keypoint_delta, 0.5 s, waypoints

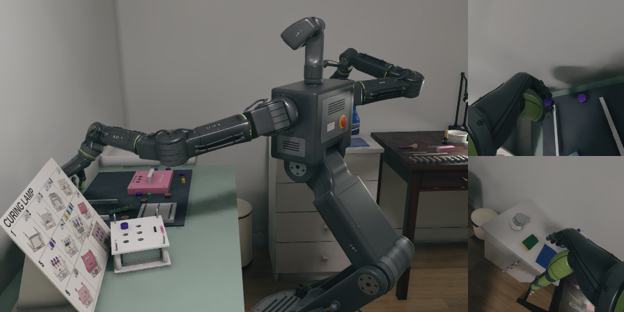R 457 403 2076, -1 100 2, -17 -2 99, 96, tips 15 -12 123, 21 106 124, 4 106 125, -13 107 122, -28 104 102. L -538 567 1362, -1 100 0, 93 1 36, 15, tips 15 -31 124, 24 -61 126, 6 -60 125, -9 -40 58, -21 -40 53. Base. Camera 661, -1 31 95, 100 2 0

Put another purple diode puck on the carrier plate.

R501500499499499500499499500t500500500i500500500r500500500 L599464434487499492512500507t501489497i499507498m500504499r499498498l500499498 B500500500
